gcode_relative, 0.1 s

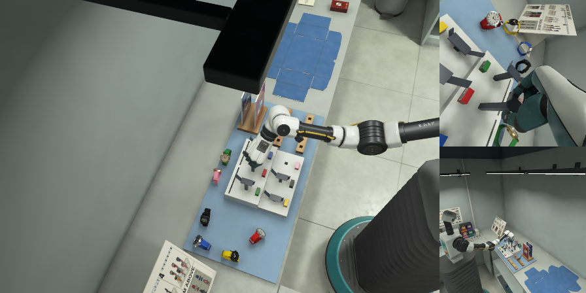R 693 -187 144, 34 -11 -94, 33 94 1, 9, tips 15 27 124, 16 57 126, 6 45 63, -10 43 56, -22 42 51. Base. Camera 696 453 1397, 9 -49 -87, -100 -7 -7

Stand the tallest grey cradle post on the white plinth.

G91 G1 X0.0 Y0.0 Z0.0 A0.0 B0.0 C0.0 S26.7
M100 (thumb) 0.0 3.1 0.0
M100 (middle) 0.0 -0.1 1.9
M100 (ring) 0.0 -0.3 1.8
M100 (little) -0.4 -0.2 2.2
